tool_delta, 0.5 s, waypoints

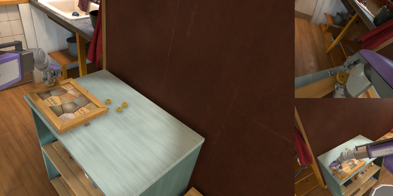R -442 669 998, 0 100 -2, 11 1 99, 33, tips 15 24 122, 24 71 123, 7 72 123, -8 31 77, -18 33 68. Base. Camera 719, 6 58 81, 100 -10 0

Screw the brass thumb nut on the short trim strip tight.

R499501499499499381501t500499500i500500500m500500500r500500501l500500503 B500500500
